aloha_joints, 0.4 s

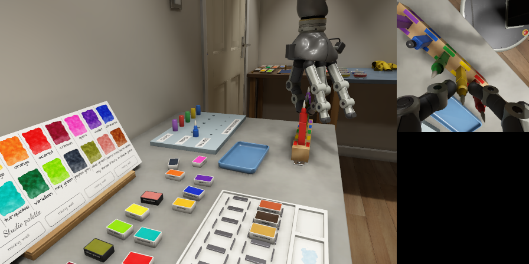R joints -94 47 -66 139 55 55 147, 335 195 123, -5 1 -100, -99 16 5, 16, tips 0 -22 176, 30 107 171, 0 18 178, -30 99 175. Torso joints 830. Base. Camera -135 738 302, 84 -42 -34, -46 -89 -4
[-1.633, 0.812, -1.158, 2.429, 0.964, 0.962, 2.574, 0.11, 0.000, -0.022, 0.176, 0.030, 0.107, 0.171, 0.000, 0.018, 0.178, -0.030, 0.099, 0.175, 0.830, 0.000, 0.000, 0.000]

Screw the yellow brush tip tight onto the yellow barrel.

[-1.540, 0.664, -1.004, 2.414, 0.803, 0.761, 1.904, 0.15, 0.000, -0.025, 0.176, 0.030, 0.114, 0.166, 0.000, 0.022, 0.177, -0.030, 0.112, 0.167, 0.830, 0.000, 0.000, 0.000]
